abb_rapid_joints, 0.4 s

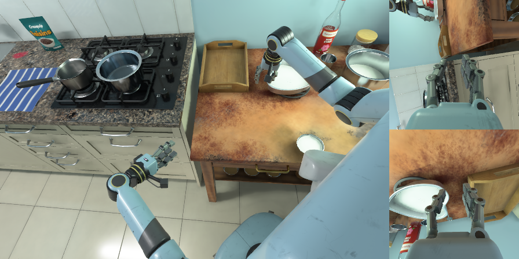R joints 22 27 86 21 -97 52, 514 -437 107, 19 -9 -98, 81 58 10, 40. L joints 17 4 75 74 -80 5, 513 67 116, 21 -92 -34, -8 33 -94, 34. Torso joints 535. Camera 118 175 792, 49 -27 -83, -63 -77 -12
T_ROB_R: MoveAbsJ [21.6,26.6,86.4,21.3,-96.6,52.3], vmax, fine, tool0;
T_ROB_R: g_MoveTo 40.0;
T_ROB_L: MoveAbsJ [16.9,4.5,75.2,73.6,-79.6,5.5], vmax, fine, tool0;
T_ROB_L: g_MoveTo 34.3;
Set_torso [534.7];

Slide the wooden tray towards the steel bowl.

T_ROB_R: MoveAbsJ [24.3,29.3,79.6,36.5,-93.4,71.1], vmax, fine, tool0;
